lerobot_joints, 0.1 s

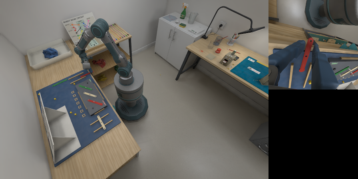R joints 52 17 118 13 58 -58, 311 -283 871, 1 29 -96, 3 96 29, 26. Torso joints 48. Base. Camera 399 710 1778, -31 -47 -83, -82 58 -2
{"j1.pos": 52.0, "j2.pos": 17.3, "j3.pos": 118.1, "j4.pos": 12.6, "j5.pos": 58.3, "j6.pos": -58.1, "grip.pos": 29, "t1.pos": 47.7, "forward.pos": 0.0, "left.pos": 0.0, "turn_left.pos": 0.0}

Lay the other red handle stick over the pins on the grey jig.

{"j1.pos": 52.0, "j2.pos": 18.3, "j3.pos": 118.8, "j4.pos": 13.1, "j5.pos": 56.5, "j6.pos": -58.0, "grip.pos": 29, "t1.pos": 47.7, "forward.pos": 0.1, "left.pos": 0.0, "turn_left.pos": 0.0}
